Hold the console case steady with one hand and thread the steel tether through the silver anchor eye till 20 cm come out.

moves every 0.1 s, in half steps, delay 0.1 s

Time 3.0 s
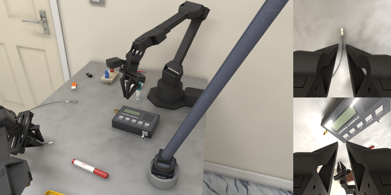C534 R485626428481591464554480419016 L411654389530589535509534407015

hold
L504510506
hold
hold
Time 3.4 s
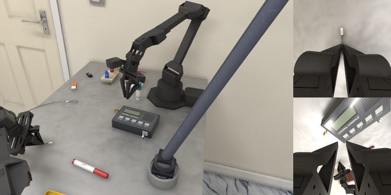C534 R485626428481591464554480419016 L411654389530588536509535407001

hold
hold
L504508506500502502500
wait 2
L509462509504502504500
R500500496498498502500 L517422513508502505500
R500498496496492506500 L541410517508504507500
R502496494493486512500 L574404521508508505500
R503498490487476517500 L604404527510512505500
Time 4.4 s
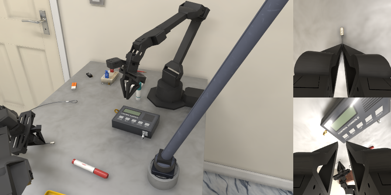C534 R485627428481591464556480420016 L414653389530589534509533406001

R505500486483470521500 L624414530510512503500
R507508484483464521500 L638424531508514501500
R507518484483462519500 L644428531508514501500
R509520481483462519500 L644430531508516501500
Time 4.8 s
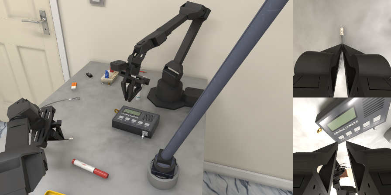C534 R487629426481587454572481433016 L432650392533589531503532405001

R509518481483462519500 L644428533510516501500
R511518483483462517500 L641424537512516501500
R511518483481462517500 L637426539512516499500
R511516483481462517500 L633450536506516498500
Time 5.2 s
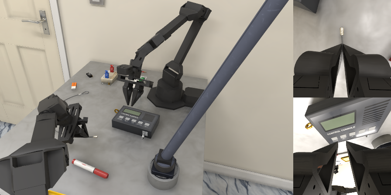C534 R489632423484581443588485454016 L454649395537589527496531405001

R509516483481464517500 L626474530502516496500
R509516483481462515500 L622490524500524498500
R511516483481462515500 L617504516500532502500
R511514483481462515500 L609500515502538504500
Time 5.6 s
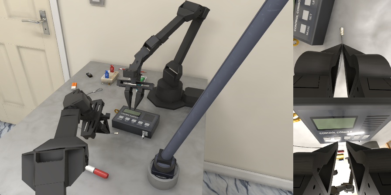C534 R490634420490573433597492477016 L473647399541589522487530405001

R511514483483464515500 L597492512504540506500
R509510487487476511500 L569490510504532504500
hold
hold
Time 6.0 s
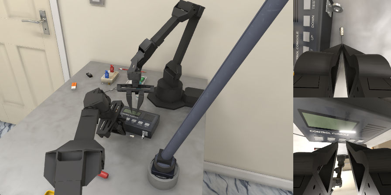C534 R492636418497567426600500496016 L487649400542589514469529409001

hold
hold
R498508504 L507458510508492501500
R497516508 L511436511512486501500
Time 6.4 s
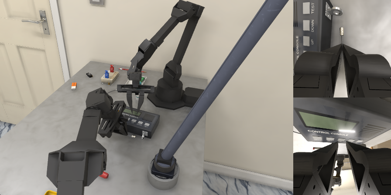C534 R492636418497567425600500497016 L487649400542590513467529410001

R497524508500500498500 L517432513514484501500
R496526506 L519418515
R498524502 L521418513
R498522502 L519428511
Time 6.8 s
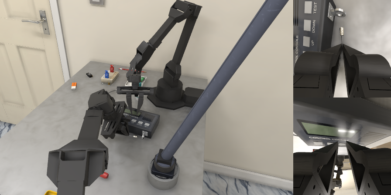C534 R492640419498567426600500497016 L489649400541590516474529408001

R498518500 L519432509
L519432509
L518432507
L516432507
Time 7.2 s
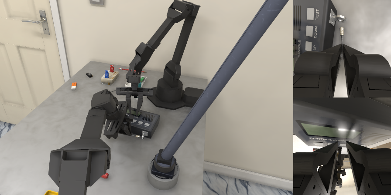C534 R490640418496565424600502497016 L491649400541590517474529408001

L513432509
hold
L507432510512500499500
hold
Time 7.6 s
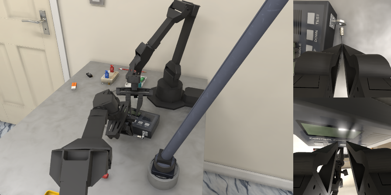C534 R490640418496565424600502497016 L493649400541590517474529408001

hold
L507432512
L509430511
L513430511
L517430511
L521432511
L523432509
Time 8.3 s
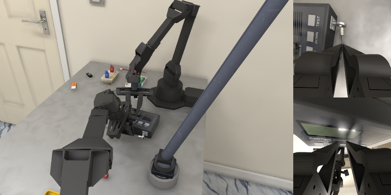C534 R490640418496565424600502497016 L494649399541590516474528407001

L524434506
L526434504
L532434502514500501500
L536434502
